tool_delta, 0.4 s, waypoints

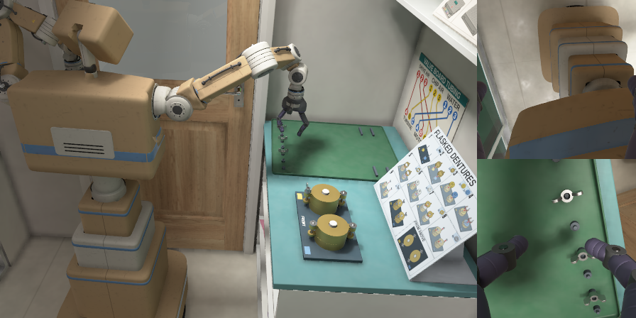R 237 795 1345, 0 100 -1, -92 1 39, 52, tips 0 -34 146, 0 34 147. L -565 724 1364, 0 100 0, 100 0 -7, 126, tips 0 75 146, 0 -74 147. Base. Camera 895, 2 57 82, 100 -4 0

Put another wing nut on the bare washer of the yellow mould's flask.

R351575522500499462501t500501500i500500500 L500500500500500500500 B500500500
